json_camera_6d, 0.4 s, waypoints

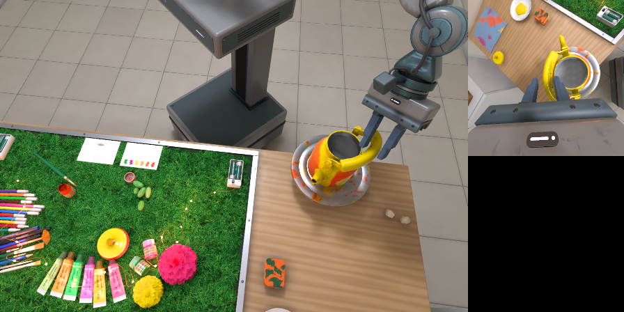R 283 -18 578, -17 79 59, -58 -57 59, 32. Camera 720, -1 -45 -89
{"arm": {"position": [0.283, -0.018, 0.578], "rotation": [-0.798, 0.240, -0.552, -0.577, -0.570, 0.586], "gripper": 0.032}}

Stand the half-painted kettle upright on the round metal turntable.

{"arm": {"position": [0.283, -0.023, 0.572], "rotation": [-0.798, 0.240, -0.552, -0.576, -0.571, 0.585], "gripper": 0.032}}
